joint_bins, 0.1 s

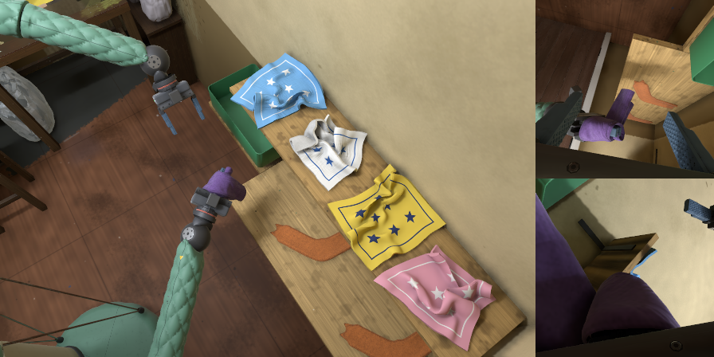R joints 17 16 -46 96 -87 -12 -50, 787 96 1036, 81 56 17, -58 73 36, 4. L joints 82 58 -107 93 130 -48 -79, 778 302 1058, 0 -67 -74, 100 1 0, 90. Torso joints 930. Base. Camera 624 -423 2079, 23 37 -90, 83 -55 -2

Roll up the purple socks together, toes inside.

129 129 126 127 121 126 121 5 128 128 128 128 128 128 128 209 128 128 128 128
